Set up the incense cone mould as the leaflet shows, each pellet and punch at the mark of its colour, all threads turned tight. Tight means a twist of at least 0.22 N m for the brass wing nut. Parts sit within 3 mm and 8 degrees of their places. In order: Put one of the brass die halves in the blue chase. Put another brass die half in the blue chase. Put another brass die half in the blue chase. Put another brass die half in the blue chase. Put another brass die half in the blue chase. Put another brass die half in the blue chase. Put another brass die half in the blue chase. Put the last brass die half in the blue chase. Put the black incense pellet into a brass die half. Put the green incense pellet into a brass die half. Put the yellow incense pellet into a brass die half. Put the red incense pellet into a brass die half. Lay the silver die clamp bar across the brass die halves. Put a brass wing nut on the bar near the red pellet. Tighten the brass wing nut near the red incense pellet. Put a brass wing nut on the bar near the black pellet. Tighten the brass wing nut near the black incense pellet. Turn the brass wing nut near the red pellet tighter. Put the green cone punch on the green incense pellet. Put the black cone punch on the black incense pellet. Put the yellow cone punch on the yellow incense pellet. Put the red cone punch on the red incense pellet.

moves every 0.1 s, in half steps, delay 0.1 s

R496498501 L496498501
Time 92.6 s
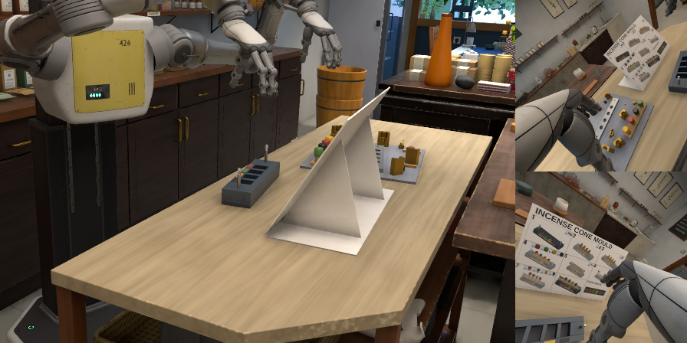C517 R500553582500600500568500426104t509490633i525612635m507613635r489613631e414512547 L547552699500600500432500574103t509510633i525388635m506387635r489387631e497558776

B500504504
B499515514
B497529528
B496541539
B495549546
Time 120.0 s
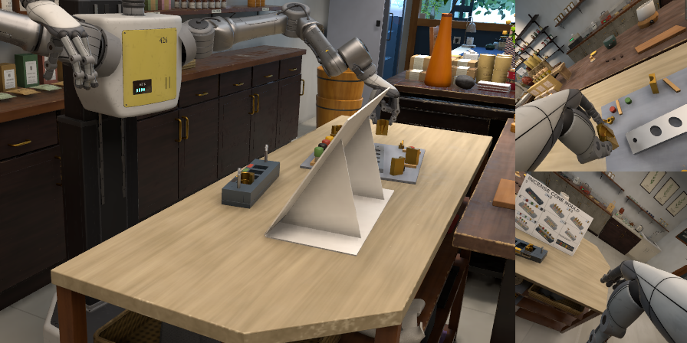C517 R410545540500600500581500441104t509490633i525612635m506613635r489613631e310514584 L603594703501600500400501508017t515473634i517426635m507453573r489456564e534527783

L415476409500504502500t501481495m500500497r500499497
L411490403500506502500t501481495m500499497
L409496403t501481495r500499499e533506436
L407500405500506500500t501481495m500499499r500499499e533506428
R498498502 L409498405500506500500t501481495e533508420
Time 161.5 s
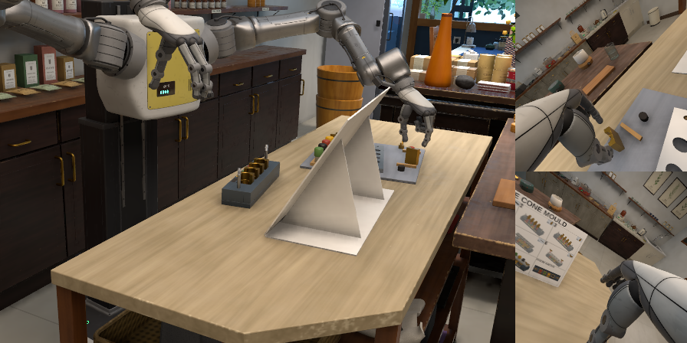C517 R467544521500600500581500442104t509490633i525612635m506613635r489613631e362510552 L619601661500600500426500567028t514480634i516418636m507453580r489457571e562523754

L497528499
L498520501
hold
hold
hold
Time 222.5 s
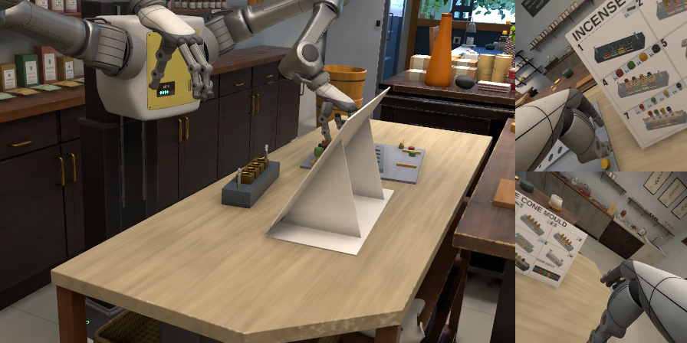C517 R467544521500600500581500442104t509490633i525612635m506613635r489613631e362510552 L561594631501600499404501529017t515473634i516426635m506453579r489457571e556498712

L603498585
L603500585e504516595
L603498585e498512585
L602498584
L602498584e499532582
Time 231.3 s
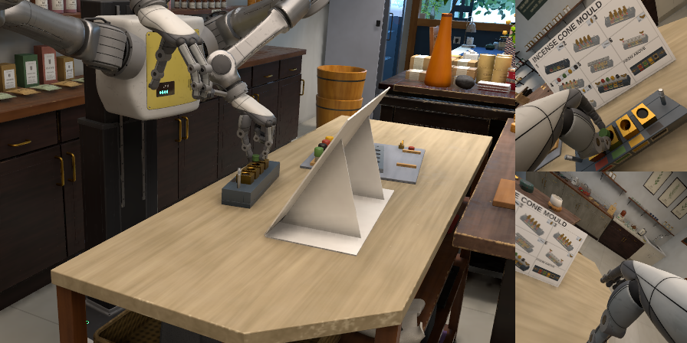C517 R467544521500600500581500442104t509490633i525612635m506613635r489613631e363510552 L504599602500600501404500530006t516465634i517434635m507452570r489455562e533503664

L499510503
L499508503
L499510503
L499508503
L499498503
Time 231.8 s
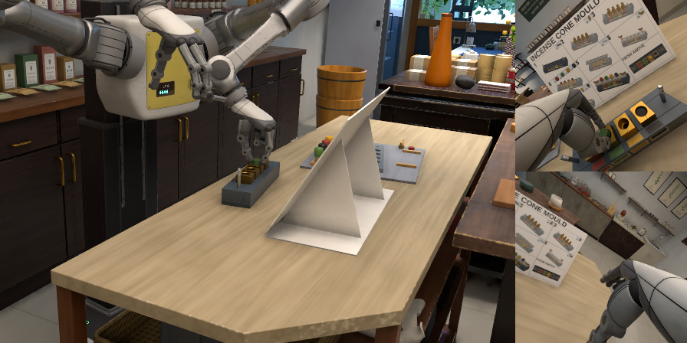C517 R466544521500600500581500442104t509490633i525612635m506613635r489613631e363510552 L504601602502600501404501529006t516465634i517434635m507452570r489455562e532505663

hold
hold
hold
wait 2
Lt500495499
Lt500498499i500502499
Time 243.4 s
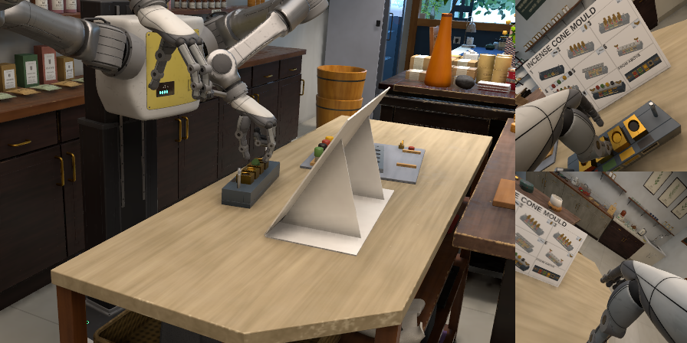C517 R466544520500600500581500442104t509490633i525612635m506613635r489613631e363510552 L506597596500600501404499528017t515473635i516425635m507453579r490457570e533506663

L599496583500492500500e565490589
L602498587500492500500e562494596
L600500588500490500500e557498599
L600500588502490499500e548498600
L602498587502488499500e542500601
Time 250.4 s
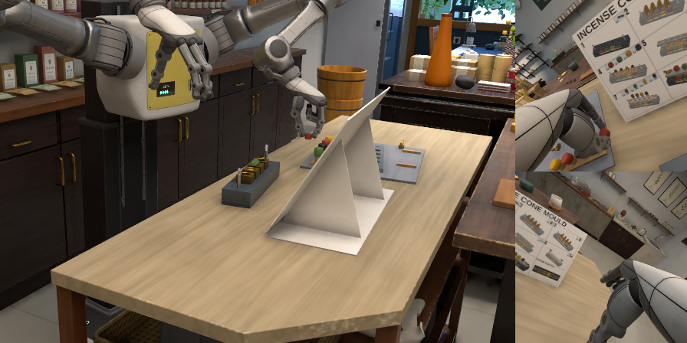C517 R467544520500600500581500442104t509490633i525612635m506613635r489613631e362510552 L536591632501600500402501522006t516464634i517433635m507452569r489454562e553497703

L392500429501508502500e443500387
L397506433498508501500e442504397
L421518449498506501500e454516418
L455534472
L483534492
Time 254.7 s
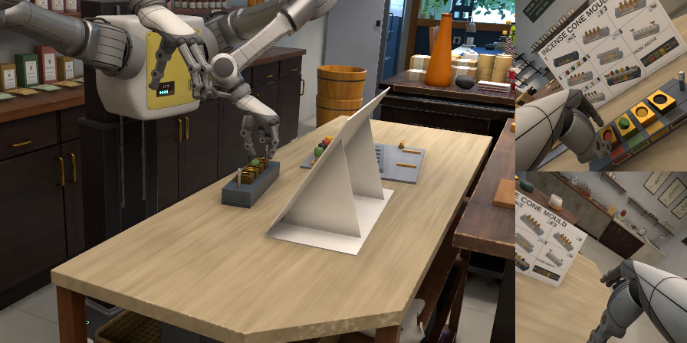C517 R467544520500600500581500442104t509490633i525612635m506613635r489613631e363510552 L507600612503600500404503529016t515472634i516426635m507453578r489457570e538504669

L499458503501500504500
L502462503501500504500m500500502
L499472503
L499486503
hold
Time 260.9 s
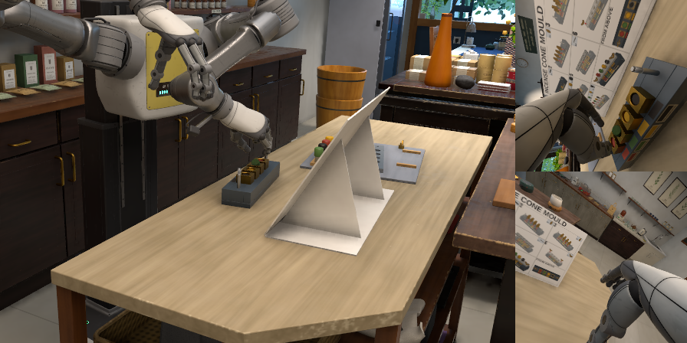C517 R466544520500600500581500442104t509490633i525612635m506613635r489613631e363510552 L504596600519573565404499529017t515473634i517426635m507453580r489457572e512518643

hold
hold
hold
hold
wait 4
L499502503501502497500
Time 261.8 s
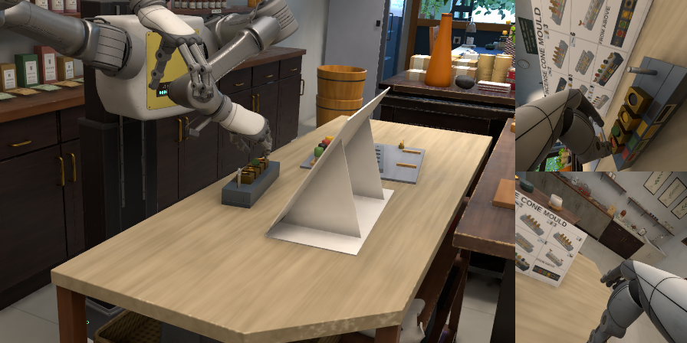C517 R467544521500600500581500442104t509490633i525612635m506613635r489613631e363510552 L503596600520572566404500529017t515473634i517426635m507453580r489457572e512520643

L499504503501502494500
L499504503499502496500
hold
L498498504
hold
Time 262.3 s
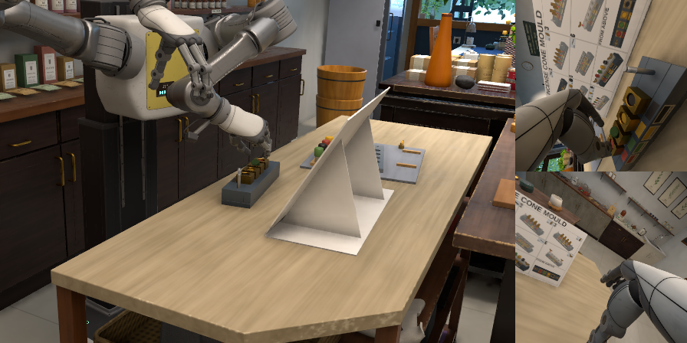C517 R467544521500600500581500442104t509490633i525612635m506613635r489613631e363510552 L504597600522572566405502530017t515473634i517426635m507453580r489457572e511520642

hold
L499498503
L499500503497500499500
L501504504491500501500e498490501
L501510504486500504500e503484505
L499514506484500505500e503484505
L501514504489498505500e498490501
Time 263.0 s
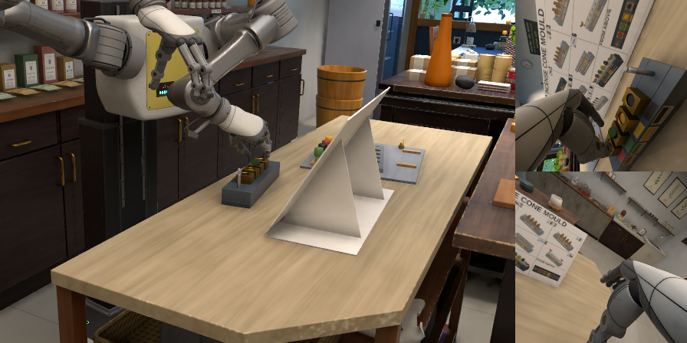C517 R467544520500600500581500442104t509490633i525612635m506613635r489613631e363510552 L503599600522575562405503530017t515473634i517426635m507453580r489457572e511518643

L501512504e492492498
L499508503e487496494
Le493500497
hold
hold
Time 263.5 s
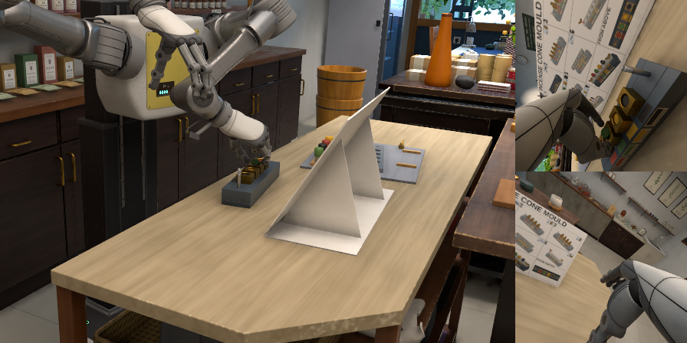C517 R466544520500600500581500442104t509490633i525612635m506613635r489613631e363510552 L503602600520578559404502529017t515473634i517426635m507453580r489457572e510515643

hold
Lt501497500i500503500
Lt501496500i500505500
Lt501496500i500505500
Lt501497500i500505500
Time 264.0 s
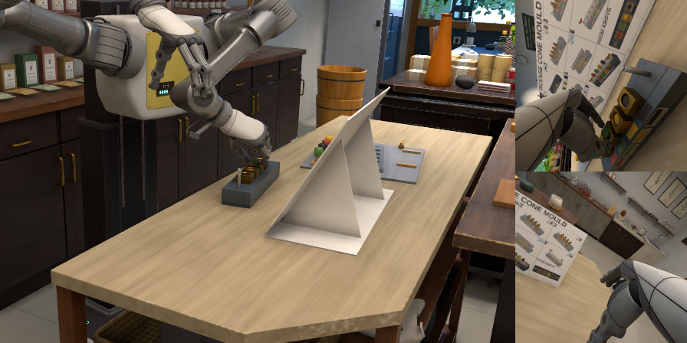C517 R467544521500600500581500442104t509490633i525612635m506613635r489613631e363510552 L503602600519578559404502529012t515470634i517430636m507453580r489457572e510515643

Lt501497500i500504500
hold
Lt501497501i500501500
Lt500498499i501506498m500500499r500500499
L499496503t500496499i501508498m500500497r500500497
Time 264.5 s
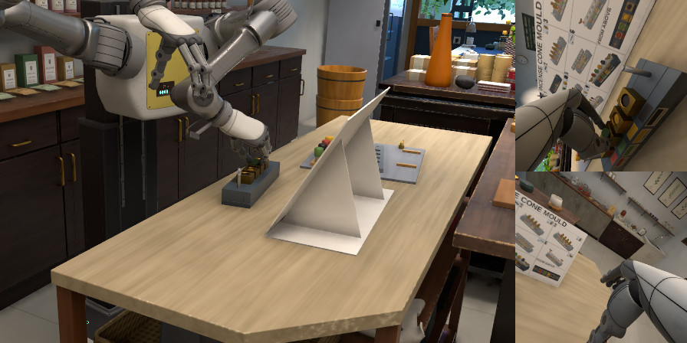C517 R467544521500600500581500442104t509490633i525612635m506613635r489613631e363510552 L503602600519578559404502529007t516466634i517433636m507453580r489457572e510515643

L499494503t500498500i500502500m500500501r500499500
L499490503i500502500m500500501r500500501
L499488503
L501488504496500501500e498486504
L500490507488502503500i500499500e507478510
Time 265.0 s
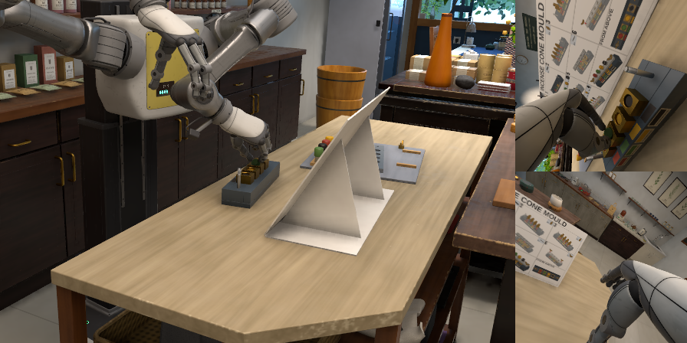C517 R466544521500600500581500442104t509490633i525612635m506613635r489613631e363510552 L503600600519579559404502529004t516464634i517435636m507453580r489457572e510515644

L501492509478502507500e522474519
L504494509470500510500e537474528
L505494511467500512500
L502494511467500512500
L502494511467500512500
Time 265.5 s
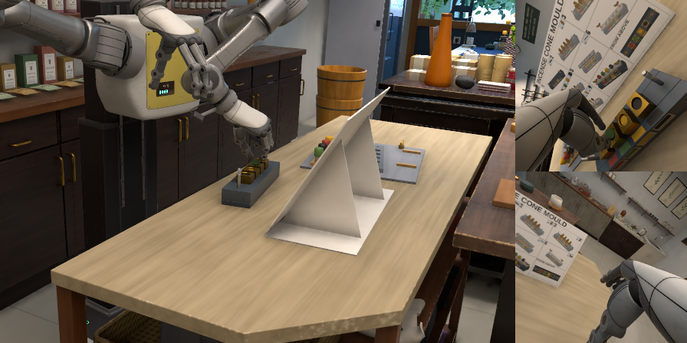C517 R467544521500600500581500442104t509490633i525612635m506613635r489613631e363510552 L504599601514591539405502530004t516464634i517434636m507453580r489457572e517507650

L502494511467500512500
L502494511465500513500
L503496512465500513500
L503496512467500512500
L503496512467500512500
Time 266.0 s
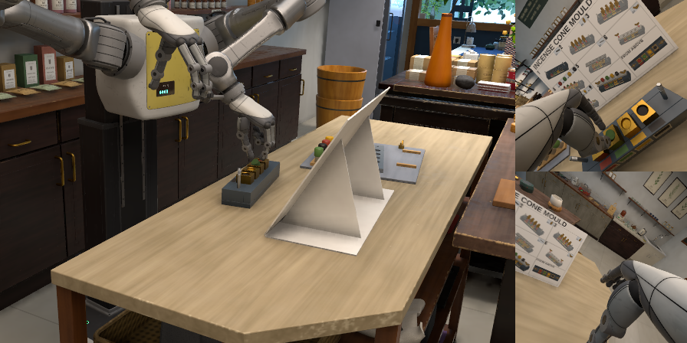C517 R467544521500600500581500442104t509490633i525612635m506613635r489613631e363510552 L504599602504599510404501530004t516464634i517434636m507453580r489457572e530505660

L502498511470500510500
L504498509477500508500e530508528
L502498506484500505500
L499498506492500503500
L499498503
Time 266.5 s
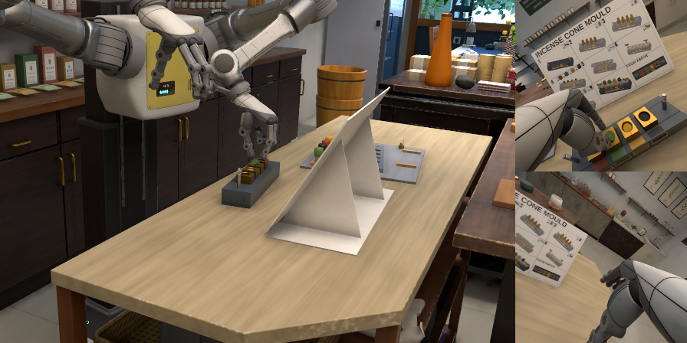C517 R467544521500600500581500442104t509490633i525612635m506613635r489613631e362510552 L504598603497599489404501530004t516464634i517434636m507453580r489457572e539506668

hold
hold
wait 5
L501494502504500499500
L502490499509500499500
L506492494512498497500
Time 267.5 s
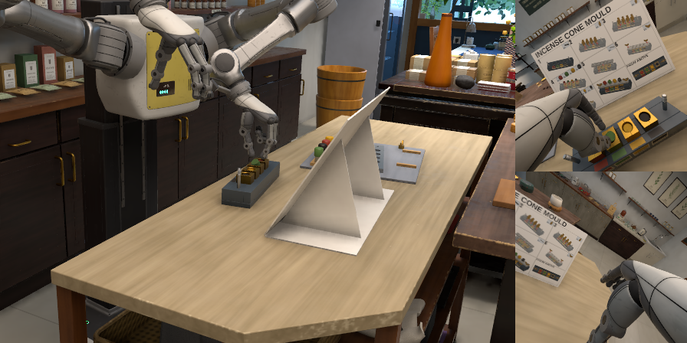C517 R467544521500600500581500442104t509490633i525612635m506613635r489613631e362510552 L505598603497600491404500530004t516464634i517434636m507453580r489457572e539506669

L509494492512498497500
L511498491509500496500
L508502495508500497500
hold
L501500502
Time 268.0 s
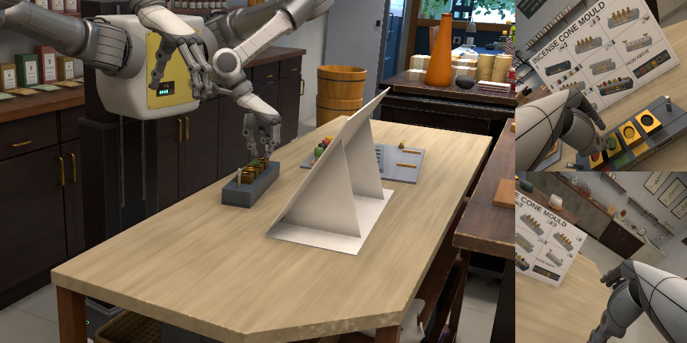C517 R467544520500600500581500442104t509490633i525612635m506613635r489613631e363510552 L507598600499600500404499529004t516464634i517434636m507453580r489457572e536505666

hold
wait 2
L502502503
L503504505
L504504507
L504504507
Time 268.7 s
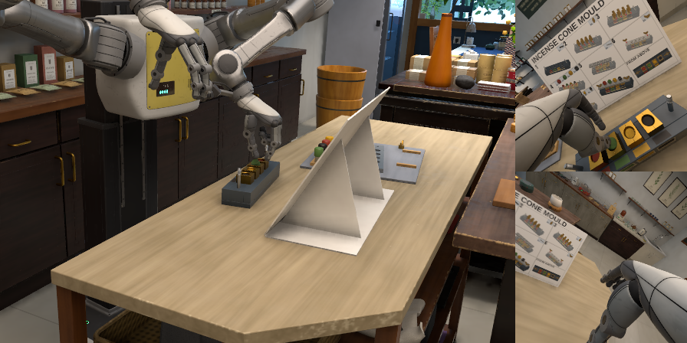C517 R467544521500600500581500442104t509490633i525612635m506613635r489613631e362510552 L508598601500600500404500529004t516464634i517434636m507453580r489457572e536505666

L504504507
L504504507
L502504506
L499506503
L497508502
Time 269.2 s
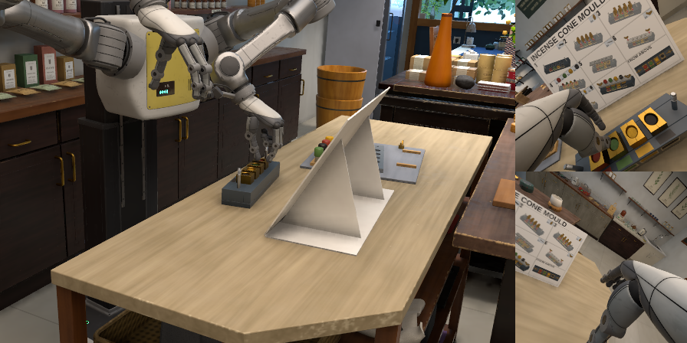C517 R467544521500600500581500442104t509490633i525612635m506613635r489613631e362510552 L509600601500600500404500529004t516464634i517434636m507453580r489457572e537506667

L498508501
hold
hold
hold
hold
L498484504
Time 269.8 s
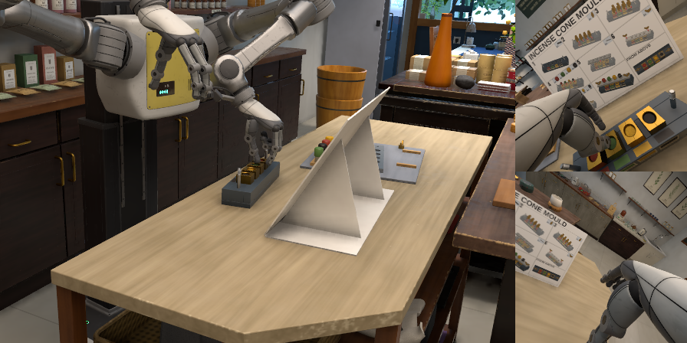C517 R467544521500600500581500442104t509490633i525612635m506613635r489613631e362510552 L508601601500600500404500529004t516464634i517434636m507453580r489457572e537507666

L498470504
L493458514e493468512
L488458525
L485466529502502499500
L488478525
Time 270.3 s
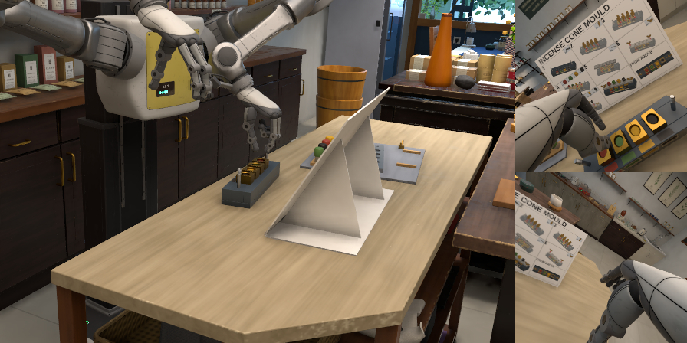C517 R466544521500600500581500442104t509490633i525612635m506613635r489613631e362510552 L507593604500600500404500529004t516464634i517434636m507453580r489457572e536501669

L493488514500500500500
L497496507
hold
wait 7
Lt499504501i500494501m500500503
Lt497517503i500483503m499497520
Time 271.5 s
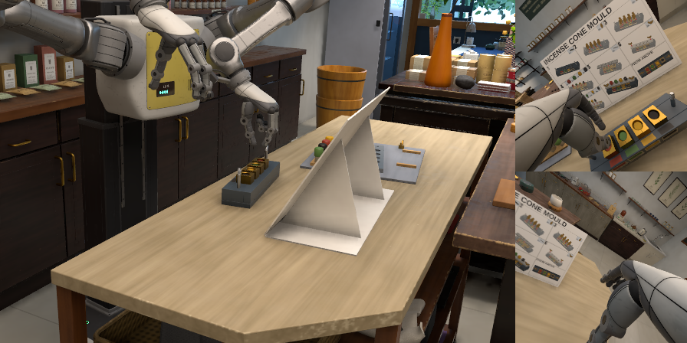C517 R467544521500600500581500442104t509490633i525612635m506613635r489613631e363510552 L505592606500600500404500529004t516464634i517434636m507453580r489457572e536499670

Lt495530502i504469502m498475544
Lt495534499i507465499m497452549
Lt496525497i506473497m501447531
Lt498518496i505485497m502465510
Lm502483500
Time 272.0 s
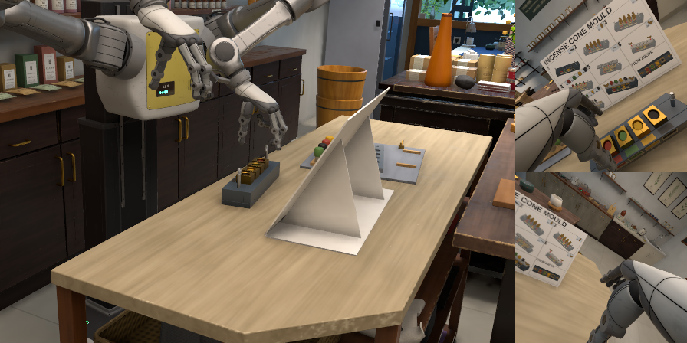C517 R467544521500600500581500442104t509490633i525612635m506613635r489613631e363510552 L505592606500600500404500529083t510501636i523394637m504409635r489457572e536499670

Lm501489499
L501498504t500499500i501500500m500502500
L517498515t501494501i500503500m500508500
L539498530t501491501i500506500m500512500
L565498548500498500500t502490500i500508499m500511500
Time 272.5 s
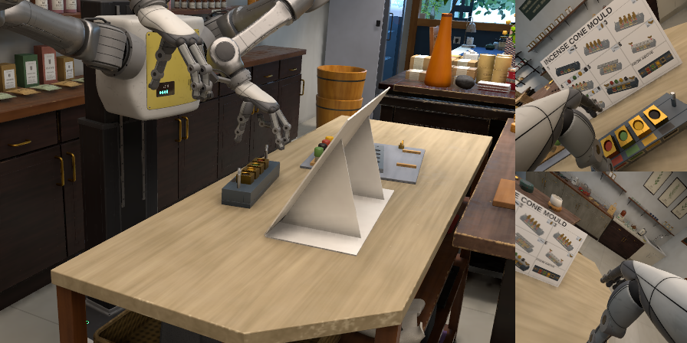C517 R466544520500600500581500442104t509490633i525612635m506613635r489613631e363510552 L507591607500600500404500529097t509507634i526391636m506396635r489457572e537499671

L585498561t502490500i500506499m500511500e551496579
L599498572500498500500t502491500i500506499m500511500e555498595
L607498576500498500500t502490500i500508500m500505500e556504609
L608498578500496500500t502490500i500510500m500504500e550506613
L608498578t501497500i500510500e542510616
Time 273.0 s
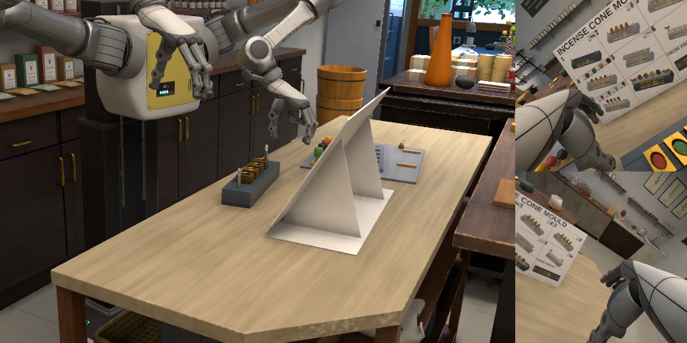C517 R467544521500600500581500442104t509490633i525612635m506613635r489613631e362510552 L529591622500600500404500528067t512492634i525404635m506412635r489457572e551499693

L608498578502496499500t501497500i500505500e532510615
L610498577500496500500t500501500i500499500e523510616
L608498575499496498500t500496500i500501500m500503500r500500499
L608498578499496498500t500499500m501500500r500499500
L608498578501496497500i500501500e502516599
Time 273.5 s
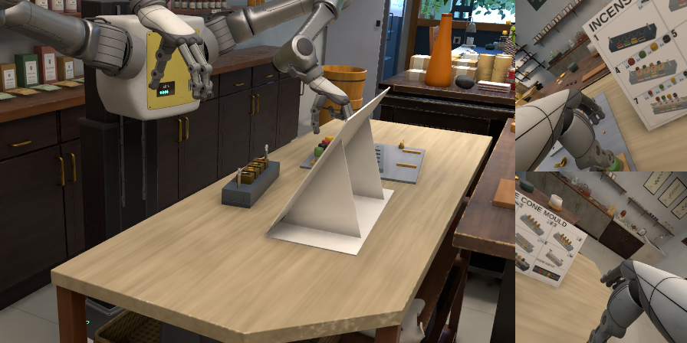C517 R467544521500600500581500442104t509490633i525612635m506613635r489613631e362510552 L557591642500600500403500525057t513486634i525411636m506415635r489457571e559501725

L608500578500496500500t500499500i500502500m500499500e495512591
L607502576500496500500e492514584
L606508574499496498500r500501500e493522574
L586536563e500530548
L561564546499498498500e510542522
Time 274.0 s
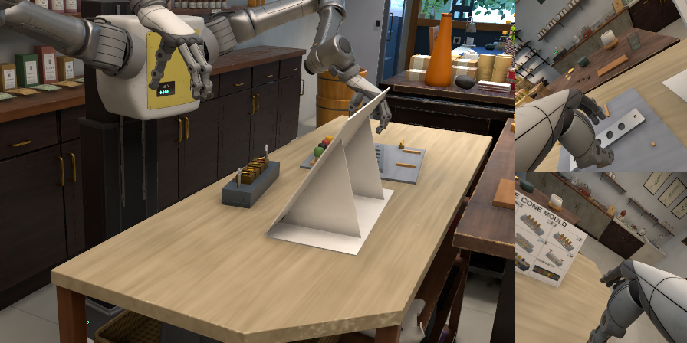C517 R466544521500600500581500442104t509490633i525612635m506613635r489613631e362510552 L585592661500600501402500522053t513484634i525414636m507415635r489456572e558505749

L532570524e516546502
L511558510e514536489
L498534501
hold
hold
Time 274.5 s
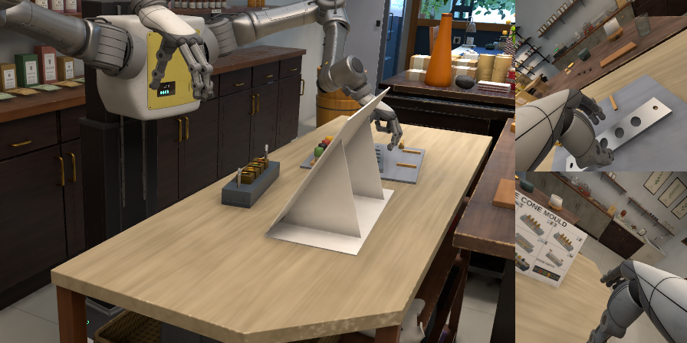C517 R467544521500600500581500442104t509490633i525612635m506613635r489613631e362510552 L594607668500600501402500521053t513484634i525414636m507415635r489457572e560513752

hold
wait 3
L500498500
hold
L498500501
hold
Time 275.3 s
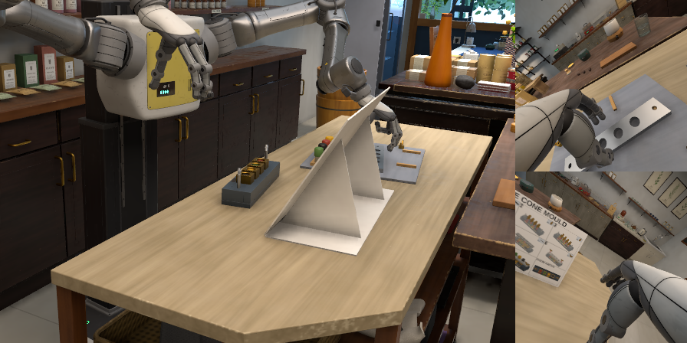C517 R467544521500600500581500442104t509490633i525612635m506613635r489613631e362510552 L594607667500600500402500521053t513484634i525414636m507415635r489457572e560513751

hold
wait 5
L499506503
L499516503
L499526503
L499530503
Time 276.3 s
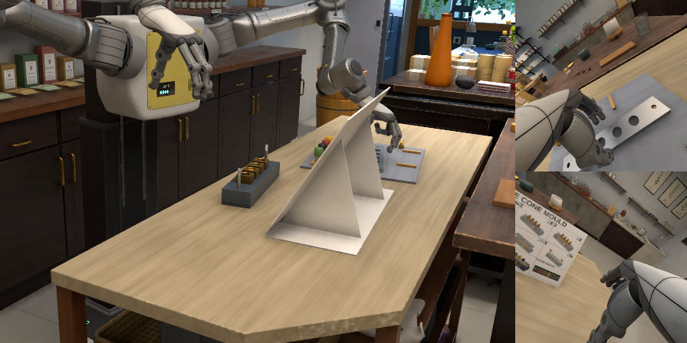C517 R467544521500600500581500442104t509490633i525612635m506613635r489613631e362510552 L594608667500600500402500521053t513484634i525414636m507415635r489457572e560514751

L499526503
L499520503
L499510503
hold
hold
